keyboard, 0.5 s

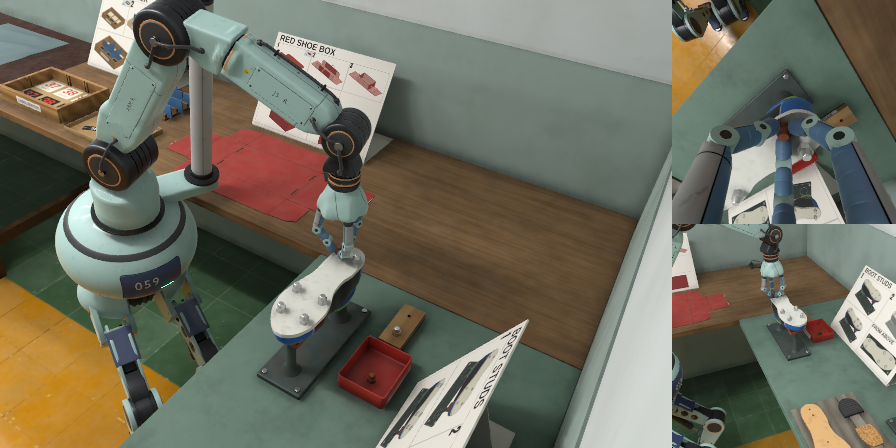R 43 741 910, 1 100 0, 97 -1 -22, 11, tips 0 -14 146, 12 7 146, -12 7 146. Camera 915, 3 60 80, 100 -5 0

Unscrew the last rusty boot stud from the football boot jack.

> q59 x11
